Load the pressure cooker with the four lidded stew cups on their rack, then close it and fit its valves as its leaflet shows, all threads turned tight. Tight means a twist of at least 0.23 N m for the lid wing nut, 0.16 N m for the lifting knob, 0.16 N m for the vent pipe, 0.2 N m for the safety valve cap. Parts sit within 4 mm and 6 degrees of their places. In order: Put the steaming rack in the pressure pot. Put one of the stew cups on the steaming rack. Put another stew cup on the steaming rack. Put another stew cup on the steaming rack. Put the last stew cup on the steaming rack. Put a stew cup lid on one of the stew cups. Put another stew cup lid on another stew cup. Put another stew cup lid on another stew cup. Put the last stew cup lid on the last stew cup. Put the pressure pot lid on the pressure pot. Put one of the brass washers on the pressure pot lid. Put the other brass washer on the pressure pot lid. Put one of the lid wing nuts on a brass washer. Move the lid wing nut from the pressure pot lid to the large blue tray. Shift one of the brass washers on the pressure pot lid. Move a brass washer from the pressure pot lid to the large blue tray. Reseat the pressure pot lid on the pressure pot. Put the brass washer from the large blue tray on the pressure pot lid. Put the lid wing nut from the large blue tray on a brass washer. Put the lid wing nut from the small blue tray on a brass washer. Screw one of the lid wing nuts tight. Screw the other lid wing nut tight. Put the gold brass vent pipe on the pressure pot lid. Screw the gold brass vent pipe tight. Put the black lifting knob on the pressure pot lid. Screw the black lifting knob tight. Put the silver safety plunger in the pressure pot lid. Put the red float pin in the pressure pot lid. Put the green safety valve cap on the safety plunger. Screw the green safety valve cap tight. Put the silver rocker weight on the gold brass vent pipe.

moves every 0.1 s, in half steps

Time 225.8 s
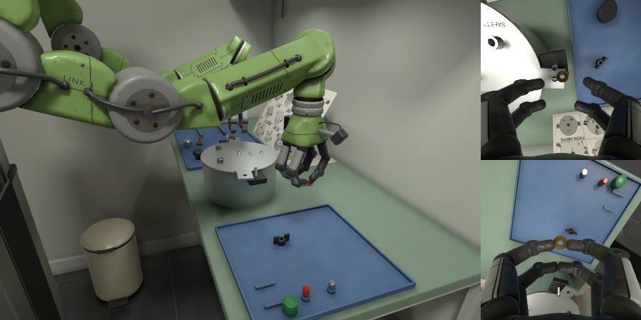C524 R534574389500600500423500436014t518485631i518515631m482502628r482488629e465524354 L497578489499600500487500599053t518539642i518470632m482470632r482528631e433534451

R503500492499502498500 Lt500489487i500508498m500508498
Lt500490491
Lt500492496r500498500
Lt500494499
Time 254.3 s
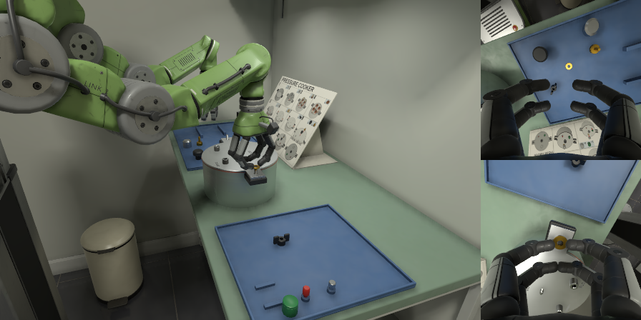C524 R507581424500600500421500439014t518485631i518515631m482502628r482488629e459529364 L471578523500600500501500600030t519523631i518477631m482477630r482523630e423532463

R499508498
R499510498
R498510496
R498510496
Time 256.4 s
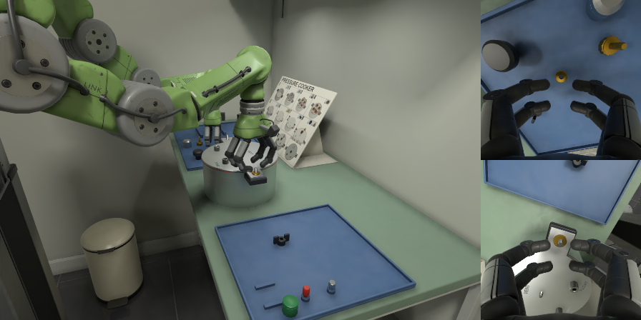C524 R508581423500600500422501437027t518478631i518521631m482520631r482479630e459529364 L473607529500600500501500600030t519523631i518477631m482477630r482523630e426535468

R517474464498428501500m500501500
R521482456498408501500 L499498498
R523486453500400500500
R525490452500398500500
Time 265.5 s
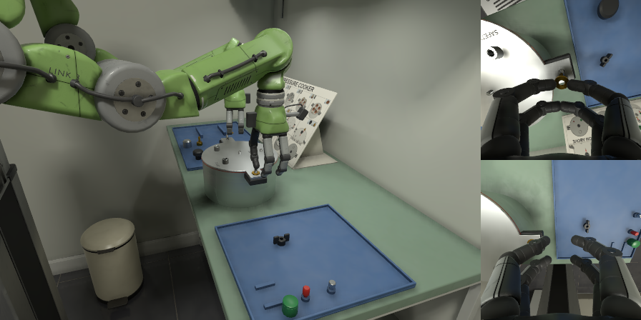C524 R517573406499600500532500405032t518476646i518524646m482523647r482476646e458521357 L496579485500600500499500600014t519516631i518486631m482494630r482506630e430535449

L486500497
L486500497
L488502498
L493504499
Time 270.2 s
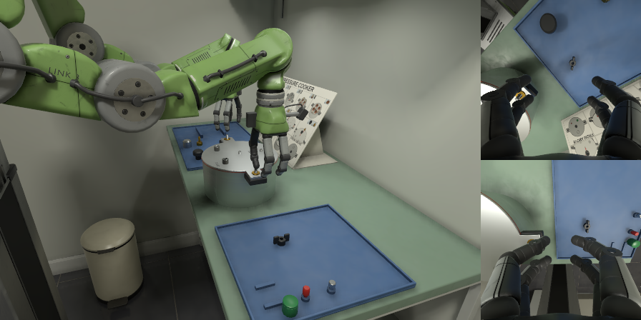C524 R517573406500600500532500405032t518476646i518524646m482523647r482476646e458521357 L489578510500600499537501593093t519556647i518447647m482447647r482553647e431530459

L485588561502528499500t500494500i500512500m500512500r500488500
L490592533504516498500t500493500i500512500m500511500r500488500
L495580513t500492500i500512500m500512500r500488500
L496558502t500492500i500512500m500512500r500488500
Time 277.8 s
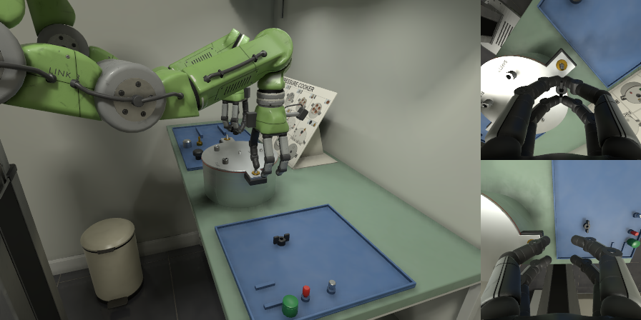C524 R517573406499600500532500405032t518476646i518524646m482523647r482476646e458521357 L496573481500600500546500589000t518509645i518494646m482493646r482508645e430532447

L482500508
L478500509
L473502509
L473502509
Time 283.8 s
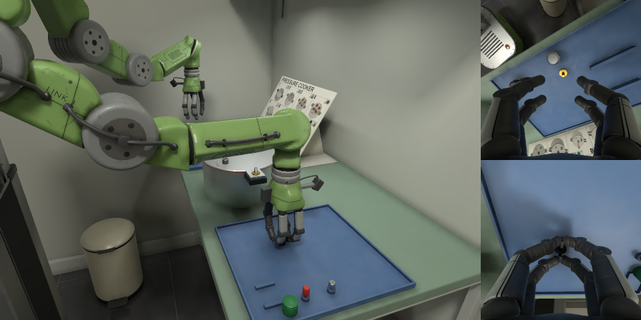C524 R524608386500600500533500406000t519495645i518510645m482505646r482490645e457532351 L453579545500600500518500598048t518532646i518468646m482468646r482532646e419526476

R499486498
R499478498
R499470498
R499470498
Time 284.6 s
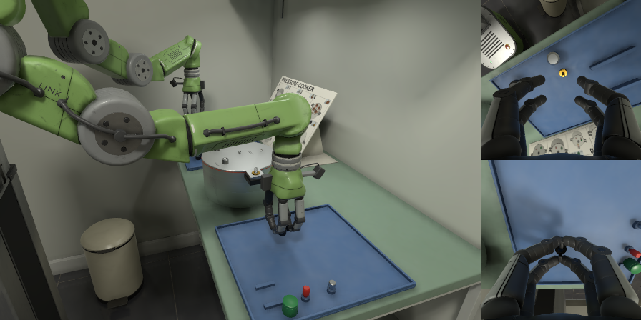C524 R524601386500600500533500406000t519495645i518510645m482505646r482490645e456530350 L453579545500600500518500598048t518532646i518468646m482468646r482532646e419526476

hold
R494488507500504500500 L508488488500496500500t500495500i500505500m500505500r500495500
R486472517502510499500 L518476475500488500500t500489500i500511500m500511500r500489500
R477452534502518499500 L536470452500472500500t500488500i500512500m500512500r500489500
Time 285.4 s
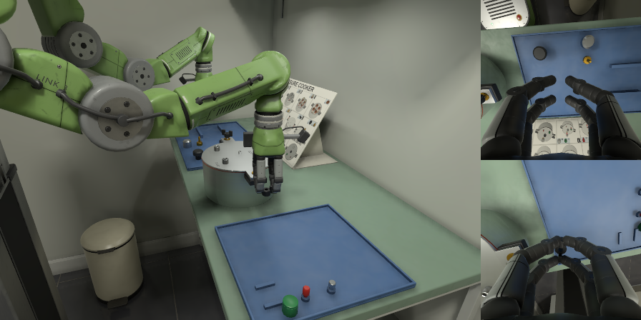C524 R515581402500600500506500400000t519495645i518510645m482505646r482490645e454526353 L469571524500600501472499596014t518515646i518485646m482484646r482515646e423529466

R447424584501544502500 L582486396498434501500t500498500i500502500m500502500r500498500
R446446582501544502500e509480535 L582490396498432501500t500497501i500503501m500503501r500497501
R451470573501542502500e507486536 L580494398497434499500t500502501i500498501m500498501r500502501
R464492552501530502500 L574498408497440499500t500489495i500517493m500517493r500483493
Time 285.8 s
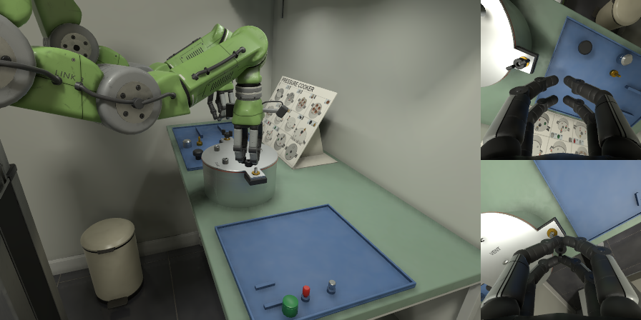C524 R505572419500600500476500403000t519495645i518510645m482505646r482490645e455523359 L485570503500600500432500573006t518511646i518489646m482489646r482511646e428532457

R478500531501518502500 L562500421497448499500t500499500i500501500m500501500r500499500
R488504514 L545500442498462501500t500496499i500506498m500507498r500494498
R493502505 L527500462500476500500t500495498i500507497m500508497r500493497
L513498479499490498500t500502502i500496502m500497502r500503502
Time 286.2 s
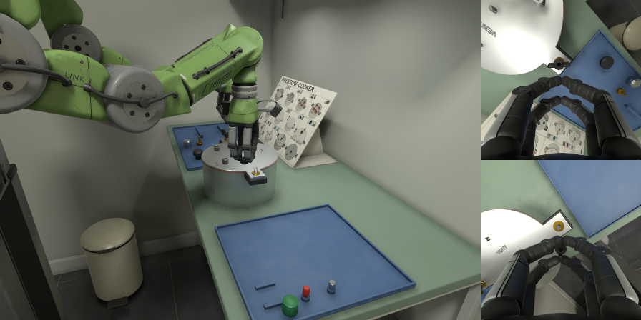C524 R503573422500600500471500404000t519495645i518510645m482505646r482490645e456523362 L493570492499600500416499554000t518507645i518494644m482494645r482506644e432533453

L502498490499496498500t500503502
hold
R499500498 Li500498501
Lt500501500m500499500
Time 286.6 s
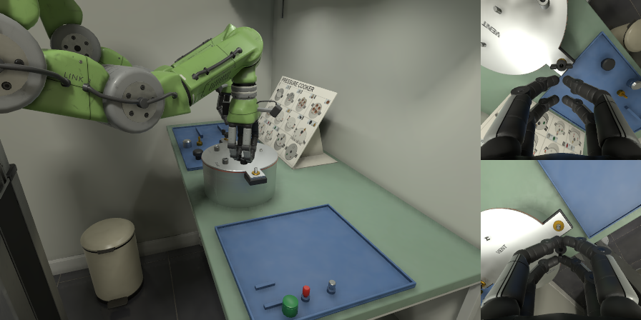C524 R503573422500600500471500404000t519495645i518510645m482505646r482490645e456523362 L494570492500600500416500554004t518510647i518490647m482490647r482510647e432533453

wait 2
Le499478498
hold
L499498498
R499498498
R504500498
R509500496
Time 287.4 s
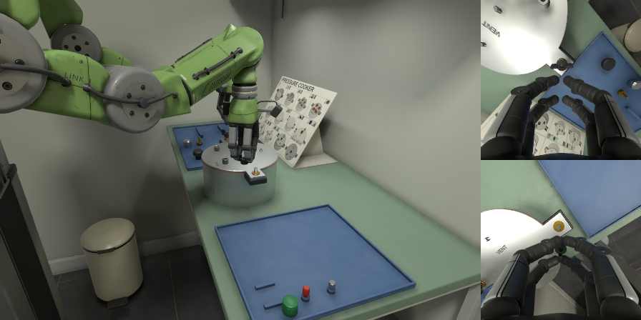C524 R503573422500600500471500404000t519495645i518510645m482505646r482490645e456523362 L494570492500600500416500554005t518511647i518489647m482490647r482510647e432533453

R515500496
R521500493
R524500494
R524500494
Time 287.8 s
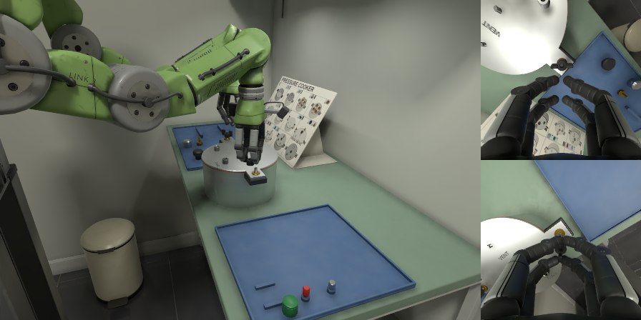C524 R507573421499600500471500404000t519495645i518510645m482505646r482490645e458523363 L494570492500600500416500554005t518511647i518489647m482490647r482510647e432533453

R519502494
R513502494499502498500
R507504495
R501504497
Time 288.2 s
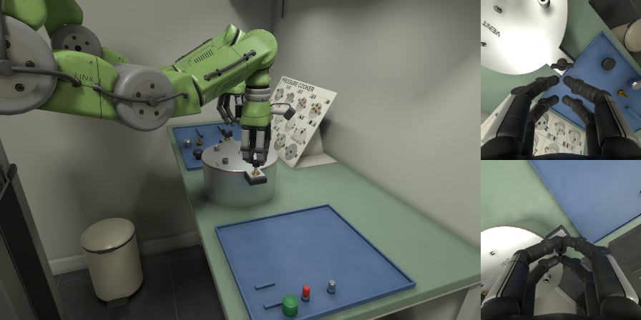C524 R510574420500600500470500405000t519495645i518510645m482505646r482490645e459523363 L494570492500600500416500554005t518511647i518489647m482490647r482510647e432533453

R499508498
R497510499
R497510499
R499512498
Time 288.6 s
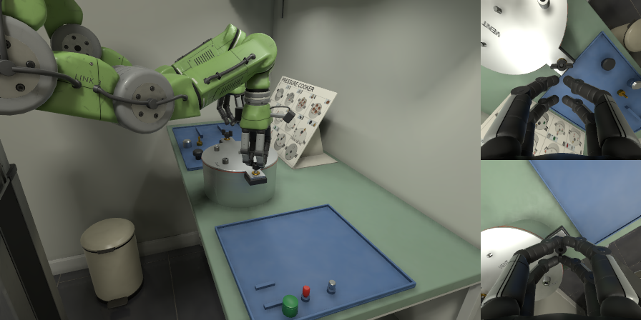C524 R510576420500600500470500405000t519495645i518510645m482505646r482490645e459524363 L494570492500600500416500554005t518511647i518489647m482490647r482510647e432533453

Rt499527482m501461468
hold
hold
Rt500515492i500478489m500477487r500522489
R501498497t501500500i500499500m500499500r500501500
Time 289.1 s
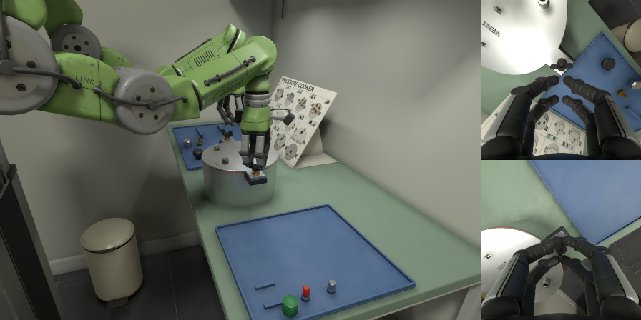C524 R510577420500600500470500405000t518494645i518510645m482506646r482490645e459524363 L494570492500600500416500554005t518511647i518489647m482490647r482510647e432533453

R501496497t500499500i500501500m500501500r500499500
Rt500499500i500501500m500501500r500499500
Rt500499499i500501499m500501499r500499499
Rt500498499i500502499m500502499r500498499
R499494498t500497499i500502499m500502499
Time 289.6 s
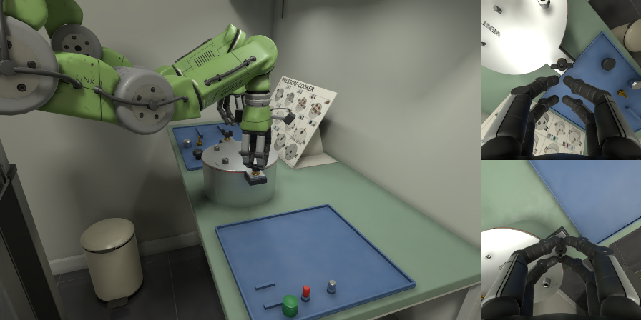C524 R511577420500600500470500405005t518492646i518513646m482508646r482487646e459524363 L494570492500600500416500554005t518511647i518489647m482490647r482510647e432533453

R497492497t500498500i500502500
R497488497t500498501i500501501m500504501r500500501
R497486499t500497501i500500501m500504501
R499482498m500504501
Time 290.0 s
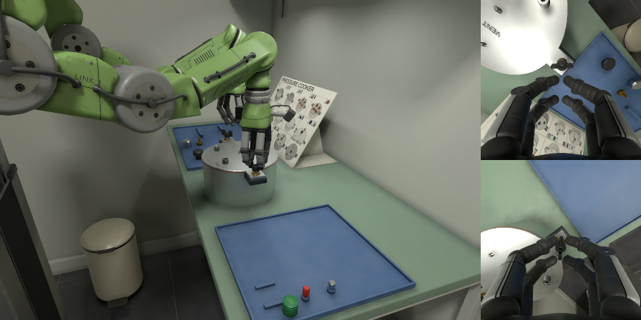C524 R511575420500600500470500405010t518489646i518515646m482511646r482486646e459523363 L494570492500600500416500554005t518511647i518489647m482490647r482510647e432533453

R499480498
R499484498
Rt500499500r500499500
hold
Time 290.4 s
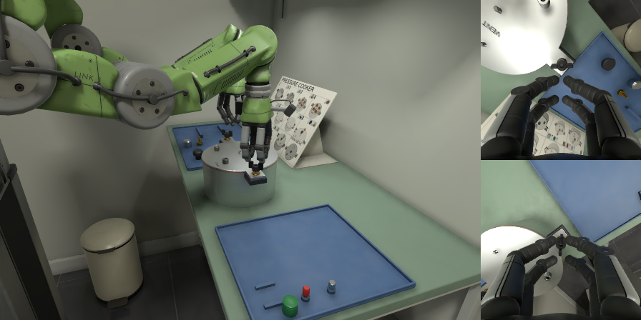C524 R511572420500600500470500405012t518486646i518514646m482514647r482486646e460522363 L494570492500600500416500554005t518511647i518489647m482490647r482510647e432533453

hold
R499500498500462500500t500504501i500496501m500496500r500504501 L495500493
R498500496501424502500t500507498i500490497m500489496r500510497 L493502488
R497500497501404502500t500501500i500499500m500498500r500501500 L487504480
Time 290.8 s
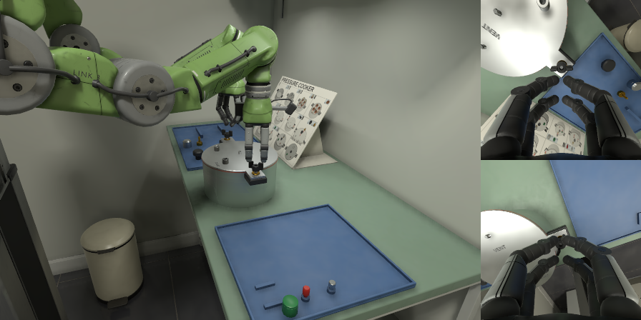C524 R511572420499600500503500400002t518491645i518509645m482508645r482491645e460521363 L493571491500600500416500554005t518511647i518489647m482490647r482510647e432534452

R497498497502402499500t500503499i500495498m500495498r500505498 L485504474
R497498499502402499500t500511495i500485493m500486493r500515493 L484504472500502500500
R499498498502404499500t500501500i500498500m500498500r500502500 L483504475
R498500496500404500500t500505498i500492497m500491497r500509497 L485504480
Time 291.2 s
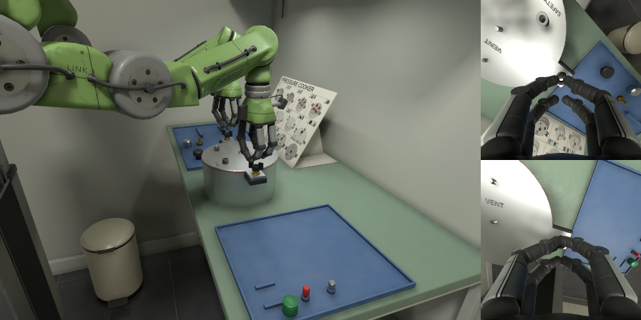C524 R510572420500600500560501420000t518493645i518505644m482506644r482494644e459518363 L490571486500600500416500554005t518511647i518489647m482490647r482510647e428536449

R497502497500410500500t500496502i500505502m500505502r500496502 L489506485
R497508499500442500500 L496512491
R500518500502476499500i500505502 L498520494
R499520498m500502501 L499520498
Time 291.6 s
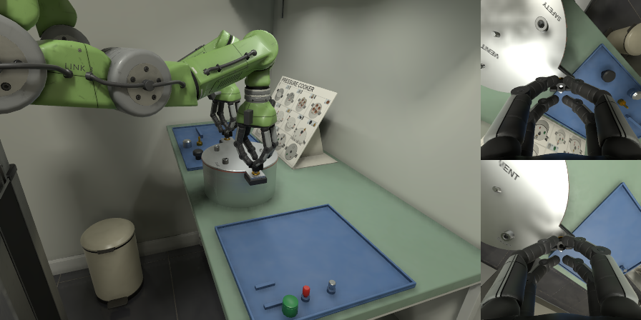C524 R510575420500600500588501453004t518489646i518510646m482510646r482490646e459517363 L489575484500600500416500554005t518511647i518489647m482490647r482510647e426538448

R499516498500508500500 L499514498500506500500
R497508499500548500500 L497506499500536500500
R499502498500592500500 L497502497500568500500
R498498496500616500500 L497498497500584500500
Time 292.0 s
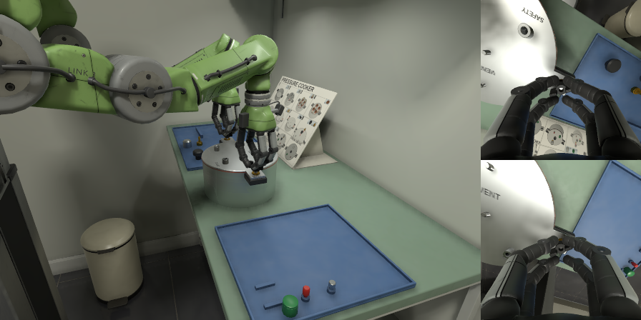C524 R510577420499600500569501427005t518489647i518510646m482511647r482490646e459519363 L489576485500600500431500573005t518511647i518489647m482490647r482510647e426538447

R498498496500622500500 L499498498500588500500
R497498499500622500500 L499498498500588500500
R497498499500622500500 L498498496501588497500
R497498497500622500500 L497498497499588498500
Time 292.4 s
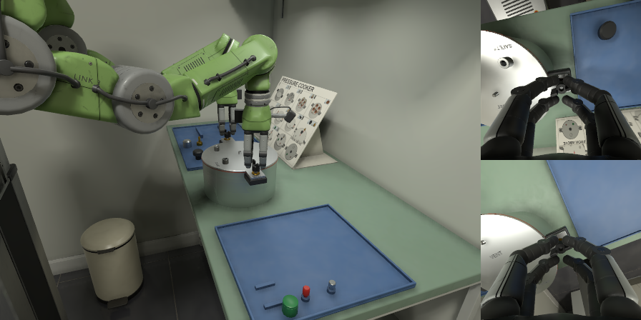C524 R510576420500600501490501401005t518489647i518510646m482510647r482490646e459524363 L489576485500600500487500599005t519511647i518489647m482490646r482510647e425536447

R498500496498624501500 L497498497500588500500
R499500498498624501500i500501501 L497498499500590500500m500499500
R499500498500622500500e504510505 L499498498500588500500
R497498499500622500500r500499501 L499498498500588500500
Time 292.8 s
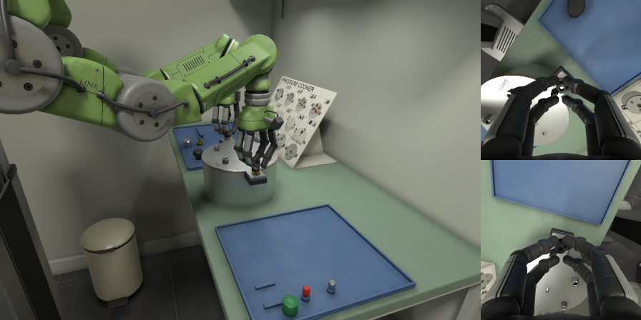C524 R510577420500600500417500444005t518489647i518510647m482510647r482490646e459527363 L489576485500600500548501588004t519510646i518489647m482490646r482510647e425534447

R499500498500622500500 L499498498501588497500
R499500498500622500500 L499500498501590497500m500499500
R499500498500622500500i500501500 L499500498500590500500m500499501
R499500498501622502500 L499498498500588500500
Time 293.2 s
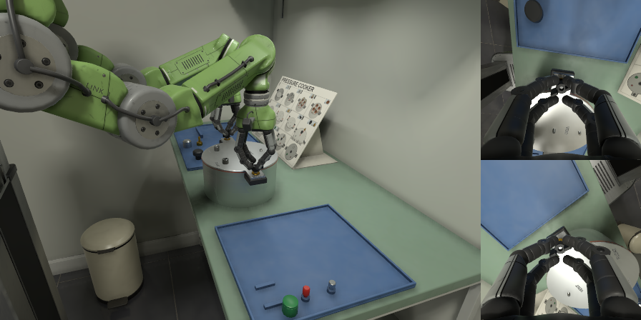C524 R510577420500600500407500536006t518489647i518511647m482510647r482490647e460530364 L489576485500600500593500536004t519510646i518489647m482489647r482510647e424531446

R499500498501622502500 L499498498500588500500
R498500496498622501500 L498498496500588500500
R498500496498622501500 L498498496500588500500t500502501
R498500496500622500500r500499500 L498498496499588498500m500501499
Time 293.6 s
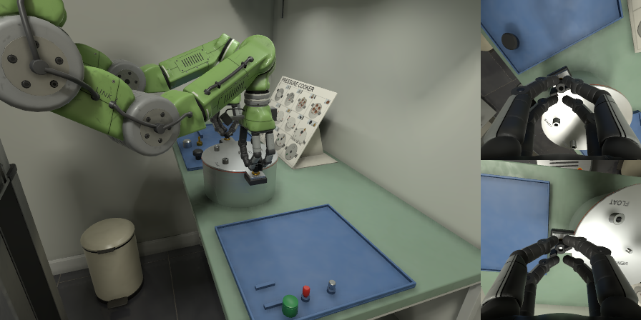C524 R510577420500600500457500590006t518489647i518511647m482510647r482490647e460534364 L489576485500600500598500482004t519510646i518489647m482489647r482510647e424529446

R498498496500622500500i500499500 L498500496499590498500
R498498496501622502500 L498500496500588500500
R499500498501622502500 L498498496502588499500
R499500498500622500500 L498498496502588499500
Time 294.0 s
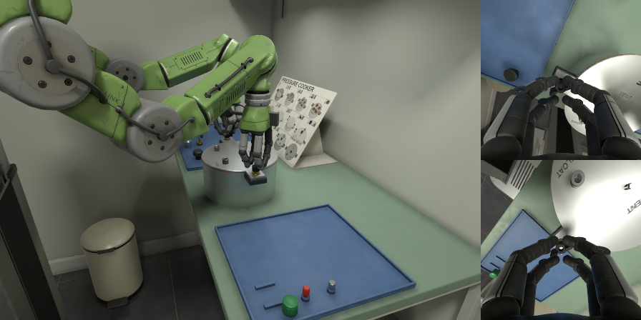C524 R510577420499600500550500586005t518489647i518510647m482510647r482490647e461537365 L489576485500600500563500422004t519510647i518489647m482490646r482510647e423526446

R498498496500622500500 L499498498500590500500t499502500
R498498496500622500500i500500499 L499500498500590500500
R499496498500606500500 L498498496500574500500
R499490498500526500500 L498490496500504500500
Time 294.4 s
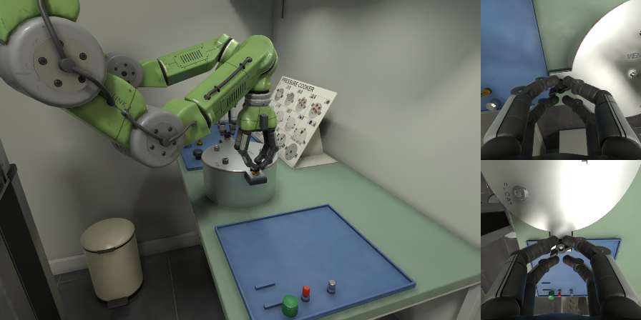C524 R510577420500600500596500528005t518489647i518510646m482510647r482489647e462539366 L489576485500600500514500401005t518511646i518489647m482490646r482510647e423524446

R498480496500436500500 L498480496500426500500t500502501
R497478497500384500500 L497476499500382500500t500501501
R497480499502372499500 L497480499500374500500t500499500
R499488498502372499500i500500501r500501500 L497488499500374500500
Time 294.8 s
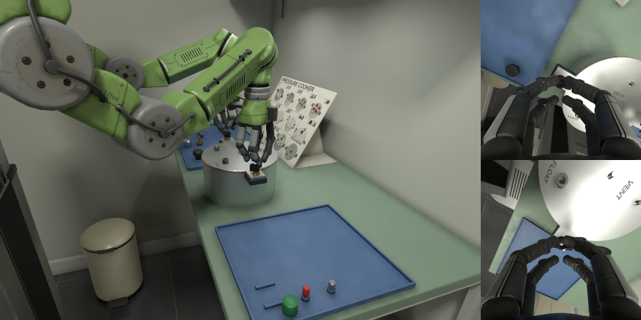C524 R510573420500600500559500581005t518489647i518510646m482510647r482489647e462536366 L489573484500600500573500432006t518512647i518489647m482490646r482510647e423525446

R499494498500374500500 L499494498501374502500
R499500498500374500500 L500498500501374502500
R499500498500374500500 L500498500500374500500
R499498498501374497500 L499498498500372500500
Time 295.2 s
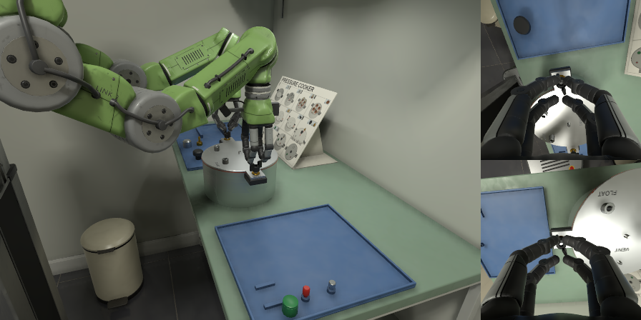C524 R510573420499600500463500593005t518489647i518510647m482510647r482490647e461532365 L489572485500600500597500525005t518511647i518489647m482490646r482510647e424529447

R497498499501372497500 L498498496500372500500
R497498499500374500500 L499498498501374502500
R499500498500374500500 L497498499501374502500
R499498498500374500500 L499500498500374500500
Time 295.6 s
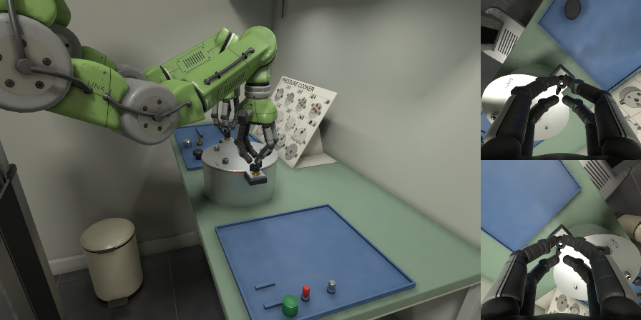C524 R510573420499600500404499529005t518489647i518510647m482510647r482490647e461529364 L489572485500600500540500591005t518511647i518489647m482490646r482510647e425532447

R499502498500374500500 L499502498500374500500
R497514499502374499500 L499516498500374500500
R497528497502380499500 L499526498500382500500
R498522496502422499500 L498522496500422500500
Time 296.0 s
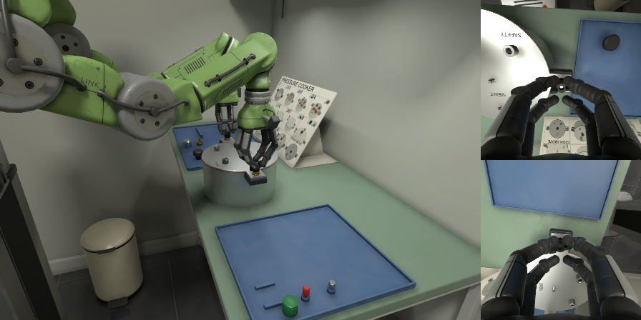C524 R510576420499600500415499447005t518489647i518510647m482510647r482490647e460527363 L489576485500600500459500591005t518511647i518489647m482490646r482510647e425537447

R499508498
L497500499
R497498499499500498500
hold
